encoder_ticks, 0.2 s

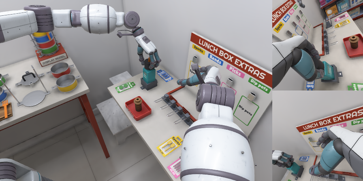R joints 63 35 -65 94 68 -33 62, 736 82 1085, -11 81 -57, 99 14 0, 84, tips 21 6 153, 30 110 155, 6 110 155. L joints 64 60 -67 78 108 -58 -58, 693 412 950, 0 -1 -100, -46 89 -1, 42, tips 24 -26 153, 30 -85 153, 6 -93 155. Torso joints 569. Base. Camera 348 -366 1576, 23 68 -70, 92 -38 -7
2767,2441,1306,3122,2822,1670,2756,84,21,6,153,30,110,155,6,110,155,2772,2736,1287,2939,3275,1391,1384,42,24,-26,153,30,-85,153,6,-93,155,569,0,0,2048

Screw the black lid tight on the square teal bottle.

2768,2441,1306,3121,2823,1669,2756,84,21,6,153,30,111,155,6,110,155,2773,2733,1288,2934,3276,1389,1378,27,14,-54,145,30,-73,151,7,-78,151,569,0,0,2048
